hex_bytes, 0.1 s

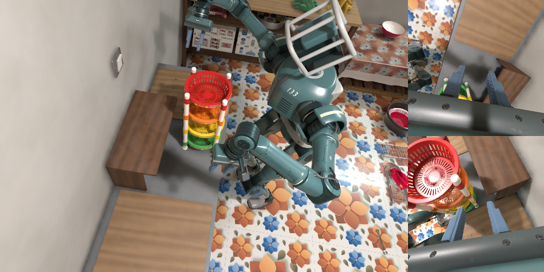R 13 774 983, -19 80 -57, -95 -1 31, 40. L 112 802 404, -24 97 -1, -97 -24 -3, 40. Base. Camera 1219, 7 83 55, 100 -8 0

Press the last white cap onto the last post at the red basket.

75185778A800800800A3B800800800800800800A39800800800
